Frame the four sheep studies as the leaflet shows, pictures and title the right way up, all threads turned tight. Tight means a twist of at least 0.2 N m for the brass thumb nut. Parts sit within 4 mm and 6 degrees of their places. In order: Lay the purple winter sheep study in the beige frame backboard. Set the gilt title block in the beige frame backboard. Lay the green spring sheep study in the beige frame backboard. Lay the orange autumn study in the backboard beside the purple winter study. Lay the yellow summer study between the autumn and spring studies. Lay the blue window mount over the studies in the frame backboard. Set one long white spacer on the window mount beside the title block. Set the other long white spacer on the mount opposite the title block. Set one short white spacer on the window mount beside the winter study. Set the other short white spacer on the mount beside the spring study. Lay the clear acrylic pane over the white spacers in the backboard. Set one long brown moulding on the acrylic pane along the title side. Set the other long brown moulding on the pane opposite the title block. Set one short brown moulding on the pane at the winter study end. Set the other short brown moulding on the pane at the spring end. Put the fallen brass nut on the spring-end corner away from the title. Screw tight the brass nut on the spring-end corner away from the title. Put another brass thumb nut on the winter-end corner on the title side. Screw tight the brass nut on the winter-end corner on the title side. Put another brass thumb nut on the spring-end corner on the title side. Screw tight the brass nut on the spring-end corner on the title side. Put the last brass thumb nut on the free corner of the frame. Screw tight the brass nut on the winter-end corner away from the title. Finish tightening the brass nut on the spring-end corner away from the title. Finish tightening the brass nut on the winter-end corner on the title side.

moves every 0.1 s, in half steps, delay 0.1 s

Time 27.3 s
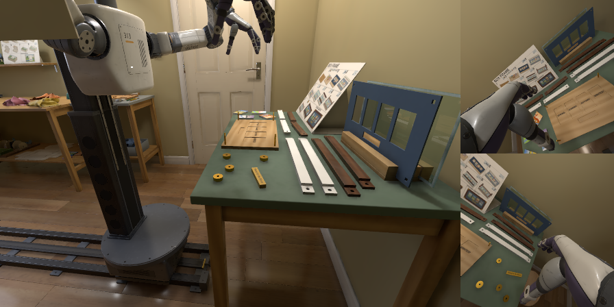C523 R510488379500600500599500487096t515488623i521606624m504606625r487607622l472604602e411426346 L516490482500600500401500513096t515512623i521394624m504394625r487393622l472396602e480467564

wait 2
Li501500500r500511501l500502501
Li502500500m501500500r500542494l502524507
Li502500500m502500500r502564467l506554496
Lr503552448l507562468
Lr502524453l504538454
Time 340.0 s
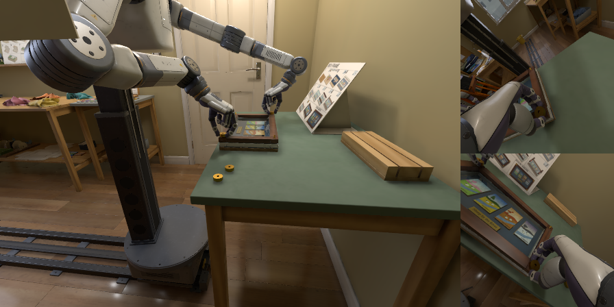C523 R495555417500600501599500484017t515530624i524562625m505562625r490543556l478542551e439496342 L551555496499600500600501495018t515470624i523437625m506438625r490457556l478458551e507477515

R497498504497594499500
R497498504497554499500 Lt499483495m500508497
Lt499487496i500505498m500506498
R499498503498502501500
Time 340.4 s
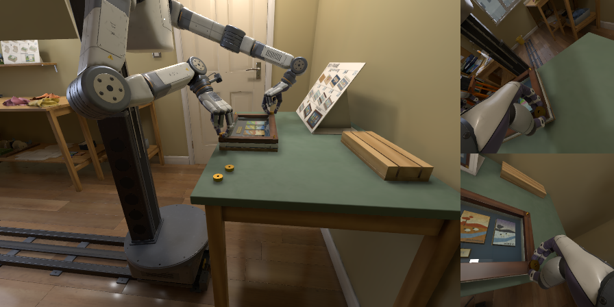C523 R495555418500600500577500436017t516530624i523563625m505562625r490543556l478542551e433514361 L551555496499600500600501495018t515470624i523437625m506438625r490457556l478458551e506476513

hold
Rt501520494
R498498501500498500500t501512497i499493498m501494498 Lt499492498i499503499m500504499
R498498501500492500500t500502500i500499500m500499500e507494487 L498498501500494500500t500499500i500501500m500501500
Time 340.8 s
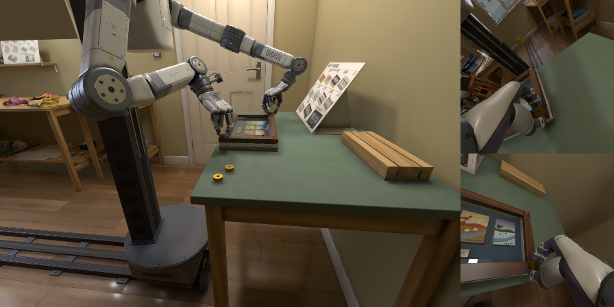C523 R495555418500600500577500436017t516530624i523563625m505562625r490543556l478542551e433515362 L551555496500600501600501495018t515470624i524437624m506437625r490457556l478458551e506476513

R498496501500474500500t500498500i500502500m500502500e511476465 L500496500499474498500t500502500i500498500m500498500e504496529
R501494502500436500500t500496500i500504500m499504500 L500496500499436498500t500503500i500496500m500496500
R501496502500406500500t500493499i500507499m500509499r500499501l500499501 L500496500499406498500t500506499i500493500m500492499r500501501l500501501
R500498500500392500500t499493500m500509499r500499502 L498498501500392500500t500506500i500494501r500501502l500501504e480516632
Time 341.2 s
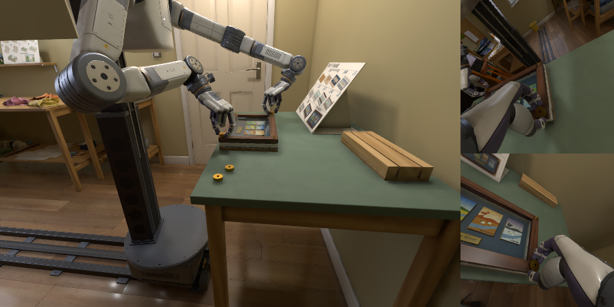C523 R495554418500600499593500464024t516527624i523566626m505565626r490543556l478542551e435509354 L551555496500600501597499526025t515473624i524434625m506434625r490457556l478458551e507476520

R500498500500390500500t499496500i500504500m501505500r500498506l500499504 L501498502498390501500t500504500i500497501r500502506l500501503
R499498498501390502500t499499500r500499504l501497505 L500500500497390499500r500501504l501501505
R499500498501394502500l501499506 L500500500497394499500r500503504l501501504e445514621
R499500498503408501500r500498503 L498498501497408499500r500502503l501501504
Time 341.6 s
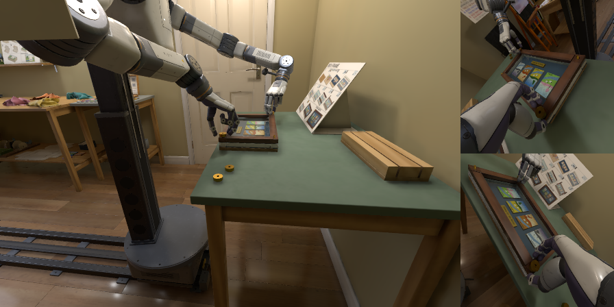C523 R495554418500600498591501542035t515522624i523572625m506572625r490541561l478539555e443485335 L551555496499600501548499588035t515478624i524429626m506428625r490459561l478460556e501480547

R501498497503418501500r500498503l500501503 L500498500499418498500i500499500r500501503
R503498496503424501500r500499503l500500502 L500500500499424498500
R504500498502432499500r500500502 L500500500498432496500r500500502l500500501e469492552
R504500498500436500500 L500502500499436498500r500499502
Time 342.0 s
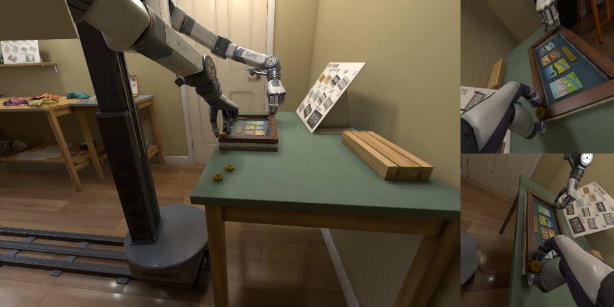C523 R495554418500600499552501586035t515522624i523572625m506572626r490539564l478539559e451471330 L551554496499600501491499600035t515478624i524429626m506428625r490461564l479461559e491481564

R502500499500438500500r500501501e546480506 L500500500499438498500
R502500499501436502500r500501501 L500502500499438498500
R502500499501436502500 L500500500500436500500e481504519
R501500502501436502500 L499498498500436500500
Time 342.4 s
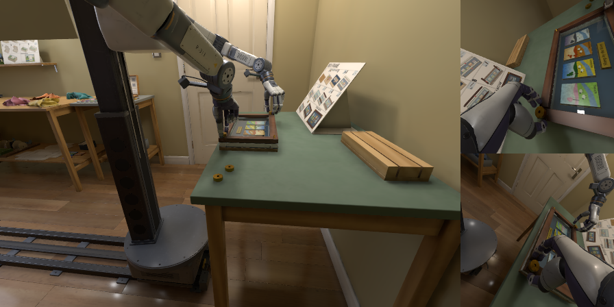C523 R495554417500600499508501600035t515522624i523572625m506572626r490540565l478539559e460467331 L551555496500600501448499585035t515478624i524428626m506428625r490460566l478461560e487478572

R499498503500430500500 L499500498499432498500
R498498501500424500500 L500500500499426498500
R500500500501420502500 L500500500500420500500
R503502501501410502500 L502500499502408499500
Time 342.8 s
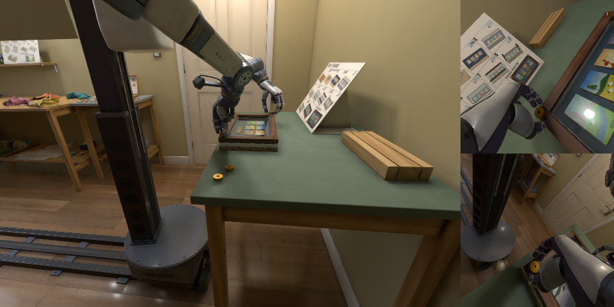C523 R495554418501600500457501590035t515522624i523572625m506572626r490540566l478539559e468470335 L551554496499600500413499548035t515478624i524428626m506428625r490460566l478461560e482485573

R503500501500398500500e573524554 L502502499502396499500e495562442
R502500499498392501500 L503500501502392499500
R502502499497392499500 L503500501502390499500
R500504500497390499500 L500502500502388499500e520546400
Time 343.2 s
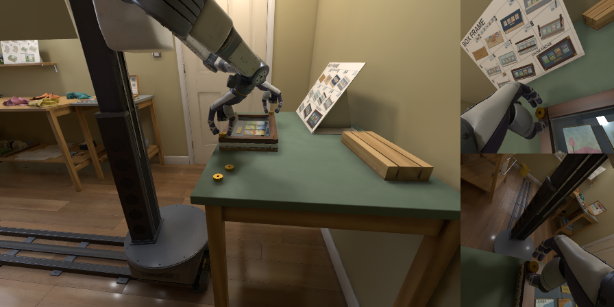C523 R495554418500600500407500537035t515522624i523572625m506572626r490540566l478539559e482475345 L551554496500600499403500476035t515478624i524428626m506428625r490460566l478461560e480497562

R502506499497394499500 L497502499503390501500
R502504499498432501500 L497504499503392501500
R502502499498474501500 L496506497501396502500e520514391
L496506497502430504500
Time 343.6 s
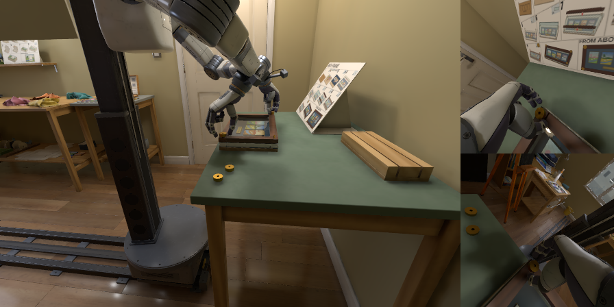C523 R495555418500600500403500477035t515522624i523572625m506572626r490540566l478539559e493479356 L551555496501600499450500413035t515478624i524428626m506428625r490460566l478461560e484505540

R500502500
hold
hold
hold
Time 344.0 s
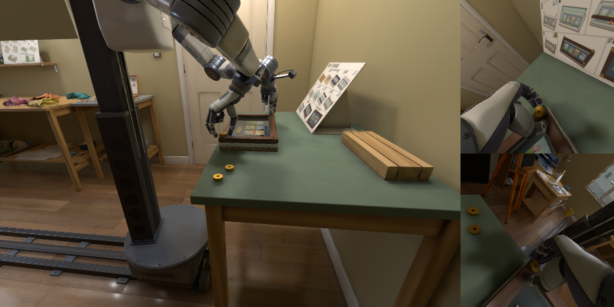C523 R495555418500600500403500477035t515522624i523572625m506572626r490540566l478539559e493479357 L551555496500600500469500405035t515478624i524428626m506428625r490460566l478461560e485506531

hold
hold
R502500499
L500500500
